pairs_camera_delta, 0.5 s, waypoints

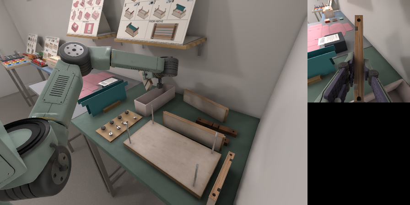R -39 -158 840, -45 -3 89, 87 -23 43, 17. Base. Camera 478, -5 -84 -54

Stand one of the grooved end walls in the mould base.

position x=+36 y=+45 z=-152 rotation rx=-24.0 ry=+22.7 rz=+4.4 grip=-16 | base forward=+0 left=+0 turn_left=+0.0
